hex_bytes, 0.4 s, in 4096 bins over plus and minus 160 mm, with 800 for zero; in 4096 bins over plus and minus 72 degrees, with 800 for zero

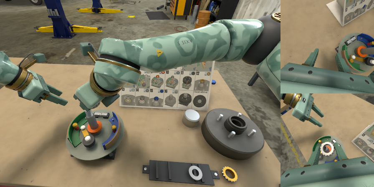R -144 273 274, -53 77 35, 55 0 84, 45. L -302 344 358, 38 86 33, 64 1 -77, 56. Base. Head -12 42. Camera 1298, 0 67 74, 100 0 0

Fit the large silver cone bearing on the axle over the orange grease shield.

82376F8887E980080A9E88008008008008008007E0800800800800800
